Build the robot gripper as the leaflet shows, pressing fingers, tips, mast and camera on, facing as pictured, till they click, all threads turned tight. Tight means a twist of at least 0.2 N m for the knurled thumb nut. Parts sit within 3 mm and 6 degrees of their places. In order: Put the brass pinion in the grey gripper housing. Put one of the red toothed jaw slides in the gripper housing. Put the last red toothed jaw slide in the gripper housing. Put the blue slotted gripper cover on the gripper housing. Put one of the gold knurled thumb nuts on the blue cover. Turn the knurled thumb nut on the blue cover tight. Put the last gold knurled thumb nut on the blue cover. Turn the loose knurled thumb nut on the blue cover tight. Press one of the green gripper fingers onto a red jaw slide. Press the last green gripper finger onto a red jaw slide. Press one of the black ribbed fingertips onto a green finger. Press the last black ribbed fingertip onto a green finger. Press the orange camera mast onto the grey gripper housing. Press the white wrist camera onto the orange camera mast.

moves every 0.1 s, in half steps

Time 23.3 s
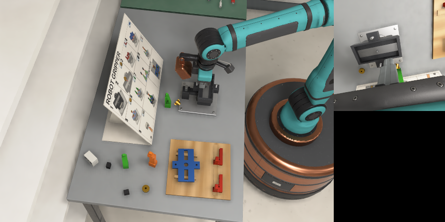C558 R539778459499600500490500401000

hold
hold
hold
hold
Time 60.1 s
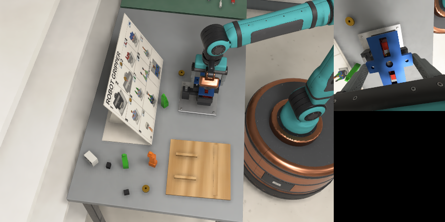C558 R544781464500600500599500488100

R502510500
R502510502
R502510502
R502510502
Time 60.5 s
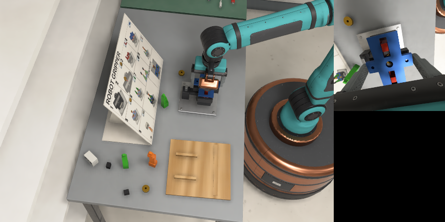C558 R544784464500600500599500488100

R502510500
R502510500
R502510500
R502510500
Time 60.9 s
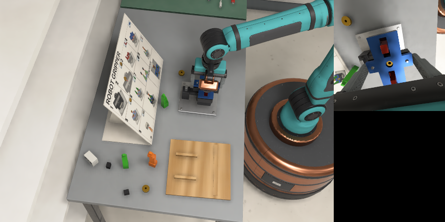C558 R544786464500600500599500488100

R502510500
hold
hold
hold
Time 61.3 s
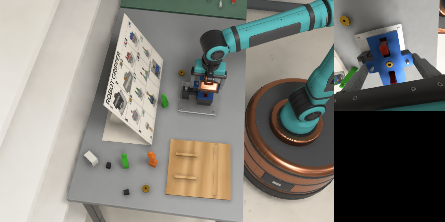C558 R544787464500600500599500488100

R502500500500500500510
hold
hold
hold
R502496502
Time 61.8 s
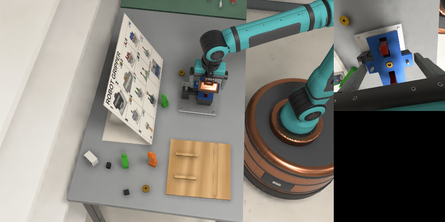C558 R544788464500600500599500488110

R502486502
R500472504
R494452513
R481438529500502500460
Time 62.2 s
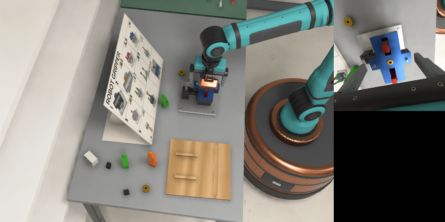C558 R543782465500600500599500488110

R461442557500502500460
R444458584500504500460
R432492600500504500460
R431520604500506500477
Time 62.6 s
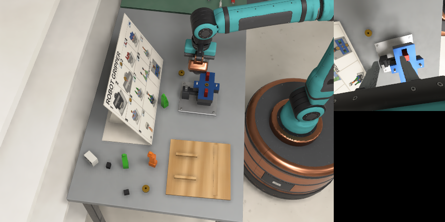C558 R533777480500600499599500485046

R435556596
R444578585502504502500
R458596565502504502500
R471600547502504502500
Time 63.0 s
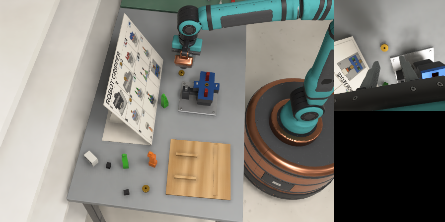C558 R523791494500600499599500483046

R482594527
R491578516
R497554505500502500500
R502534502
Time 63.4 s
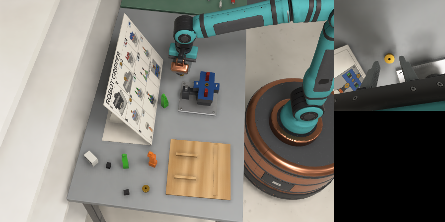C558 R521804497500600500598500481046

R502516500
R502506500
hold
hold
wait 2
